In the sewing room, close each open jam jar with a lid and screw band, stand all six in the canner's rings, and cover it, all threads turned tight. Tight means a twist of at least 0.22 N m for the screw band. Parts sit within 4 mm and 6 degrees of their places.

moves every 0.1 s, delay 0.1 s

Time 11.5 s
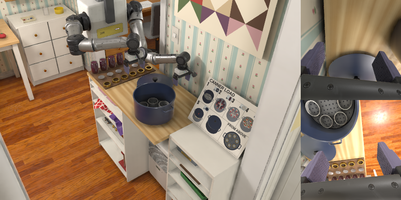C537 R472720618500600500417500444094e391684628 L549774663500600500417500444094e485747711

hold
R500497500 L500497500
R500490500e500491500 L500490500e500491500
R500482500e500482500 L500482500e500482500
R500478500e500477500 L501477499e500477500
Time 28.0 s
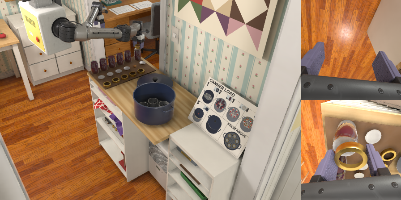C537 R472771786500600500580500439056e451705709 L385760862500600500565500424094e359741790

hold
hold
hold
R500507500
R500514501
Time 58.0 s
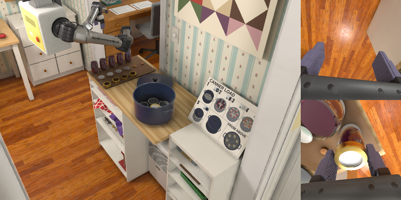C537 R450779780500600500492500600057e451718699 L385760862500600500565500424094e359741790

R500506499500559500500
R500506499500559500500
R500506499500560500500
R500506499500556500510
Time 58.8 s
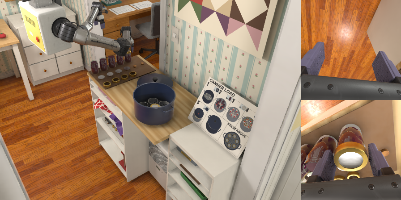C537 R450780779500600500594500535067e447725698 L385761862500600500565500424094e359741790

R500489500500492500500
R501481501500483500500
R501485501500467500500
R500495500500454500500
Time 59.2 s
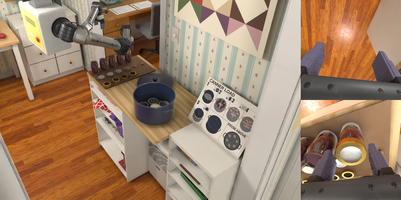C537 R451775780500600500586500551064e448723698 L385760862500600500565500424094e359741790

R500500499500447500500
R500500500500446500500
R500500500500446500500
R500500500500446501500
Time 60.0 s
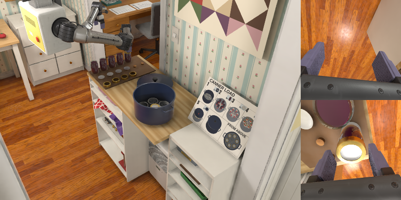C537 R450775780500600499439500579064e452714699 L385760862500600500565500424094e359741790

R500500500500445500500
R500500500500445501500
R500500500500446501500
R501500500501450500500
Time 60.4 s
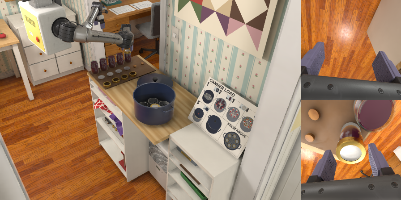C537 R450775780500600499402500520064e453712700 L385760862500600500565500424094e359741790

R500500500501468500500
R500500500500488500500
hold
hold
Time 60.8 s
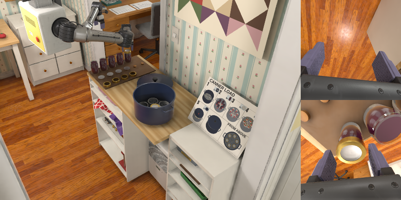C537 R451775780500600500402500482064e453711700 L385760862500600500565500424094e359741790

R500508500
R499515501500500500460
R499512500500500500460
R499504500500500500460
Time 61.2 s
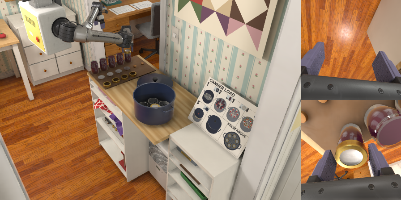C537 R450779780500600500402500482064e452712701 L385760862500600500565500424094e359741790

R501500500500501500460
R500500500500501500490
R500500500500500500490
R500500500500503500490
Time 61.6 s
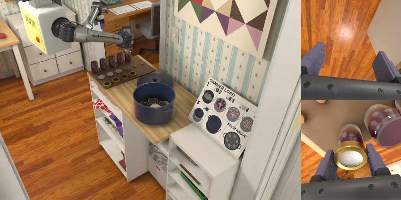C537 R450779780500600500402500483057e452713701 L385760862500600500565500424094e359741790

R500503499500523499500
R500506499500544499500
R500509498500554499500
R499512497499556499500
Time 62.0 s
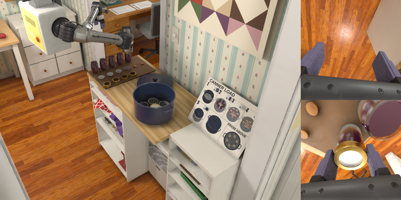C537 R450779780500600500406500535057e452715700 L385760862500600500565500424094e359741790

R499514497499557500500
R498516496499557500500
R497516495499556499500
R497518495498556499500
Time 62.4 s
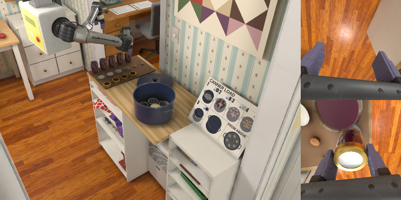C537 R451780780500600500453500588057e450718700 L385760862500600500565500424094e359741790

R497518495498557500500e494513499
R497518495499557500500
R497518495499557500500
R497518495498557500500
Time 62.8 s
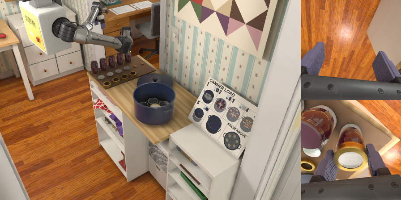C537 R451780779500600500533500594057e449721699 L386760862500600500565500424094e359741790

R497518496499557500500
R497518495498553500500
R497517494498534500500
R496517494498514500500
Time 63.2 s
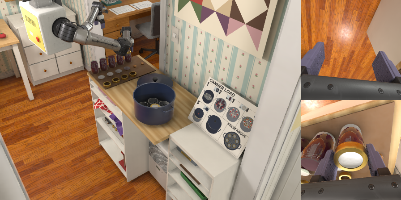C537 R451780780500600500589500545057e447725699 L386760863500600500565500424094e359741790

hold
hold
R502496488499500500500
R508476479500498500500
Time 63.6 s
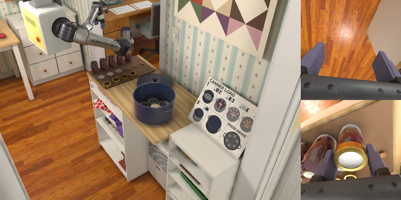C537 R451780778500600499591500541057e448725697 L385760863500600500565500424094e359741790

R517466465501496500500
R524468454501495500500
R525477444500495500500
R524482442500495500500
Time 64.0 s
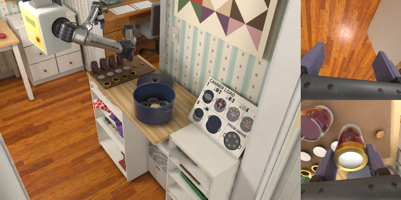C537 R458769763500600500589500545057e454721684 L385760862500600500565500424094e359741790

R524483442500495500500
R525482443500495500500
R525483442500495500500
R524483442500494500500e502478445
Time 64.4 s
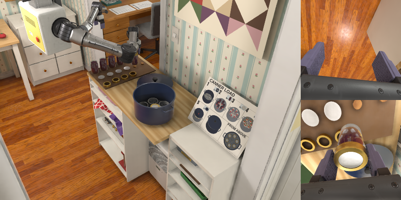C537 R467762738500600500586500552057e459716659 L385760862500600500565500424094e359741790

R524483442500494500500e499475447
R524483442500495500500
R524483442499495500500
R524484442499495500500
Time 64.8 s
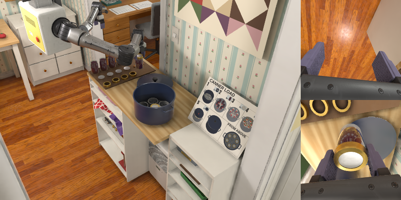C537 R478754709500600500580500559057e457704631 L385760862500600500565500424094e359741790

R524483444500495500500
R524483443500495500500
R524483443500495500500
R524484442500495500500
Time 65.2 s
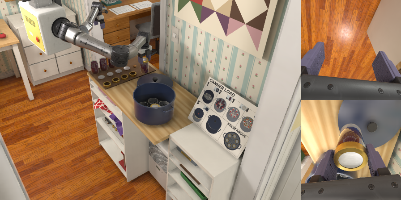C537 R487748688500600500576500565057e452697617 L385760862500600500565500424094e359741790

R524485442500495500500
R525486442499496500500
R525489442499496500500
R524492442500495499500
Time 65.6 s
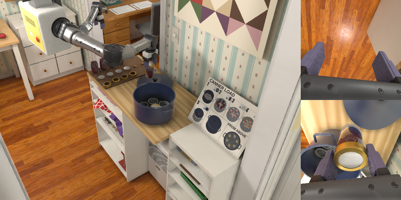C537 R498742660499600500571501571057e442686601 L385760862500600500565500424094e359741790

R524494441500495499500
R524496441500495500500
R525497441500495500500
R524497442499495500500
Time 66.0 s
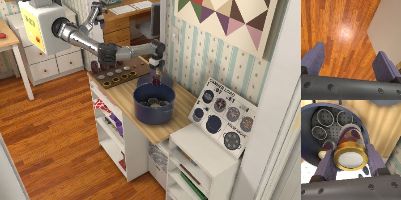C537 R507741637500600501566500575057e438682596 L385760862500600500565500424094e359741790

R523497445499495499500
R521498449500495499500
R516498460500497500500
R511498473499498500500
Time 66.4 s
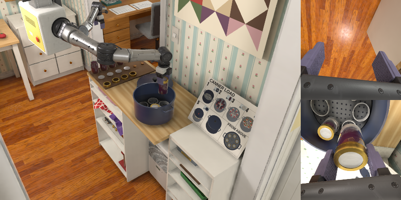C537 R516740614500600500560500580057e437681596 L385760862500600500565500424094e359741790

R506499487
R503499496
hold
hold
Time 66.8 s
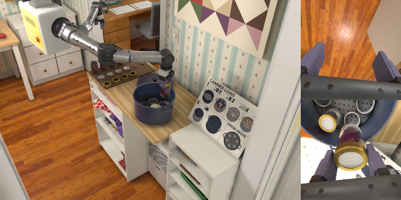C537 R518740609500600499559500580057e438682597 L385760862500600500565500424094e359741790

R502511501
R504524501501500500500
R504536501
R503541500
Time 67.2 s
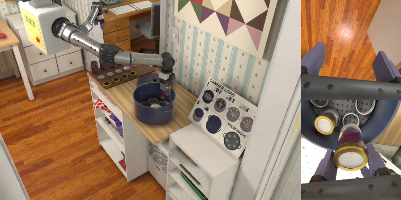C537 R519747609500600501559500580057e439684598 L385760862500600500565500424094e359741790

R501543500
R500540500
R500533500
R501526500
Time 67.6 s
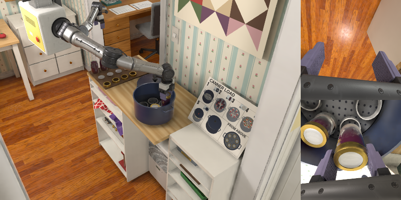C537 R519766609500600501559500580057e442691602 L385760862500600500565500424094e359741790

R501518500e505507507
R500513500e504505505
R501509500e503504504
R500509500
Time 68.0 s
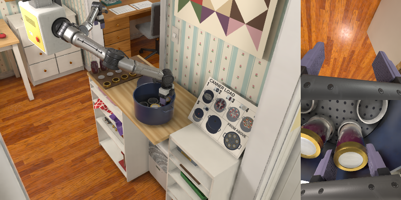C537 R520774609500600500559500580057e444695605 L385760862500600500565500424094e359741790

R500508500
R500507500
R501505500
R501503500
